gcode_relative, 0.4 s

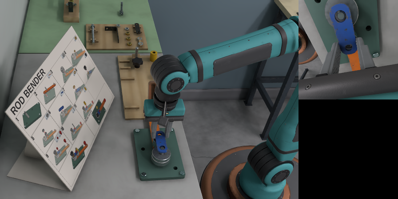R 509 223 80, 0 0 -100, 97 24 0, 29. Camera 517 1015 899, 4 -75 -66, -99 -12 9

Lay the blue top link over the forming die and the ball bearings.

G91 G1 X-0.2 Y0.3 Z-9.8 A0.0 B0.0 C0.0 S16.8
